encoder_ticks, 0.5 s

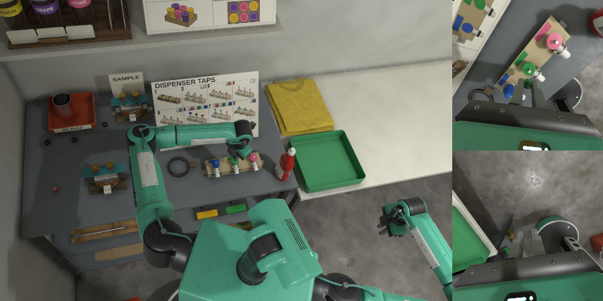R joints 68 85 -75 116 -94 85 -77, 452 -479 167, -1 1 -100, -95 -30 0, 17. L joints 79 35 -88 99 -104 87 34, 600 145 125, 6 4 -100, -49 -87 -6, 16. Torso joints 725. Base. Camera -205 86 1453, 53 6 -85, 28 -96 10
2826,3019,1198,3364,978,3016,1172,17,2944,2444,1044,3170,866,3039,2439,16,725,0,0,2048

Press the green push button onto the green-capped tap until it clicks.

2826,3019,1198,3364,978,3016,1172,17,2934,2429,1037,3153,846,3025,2442,7,725,0,0,2048
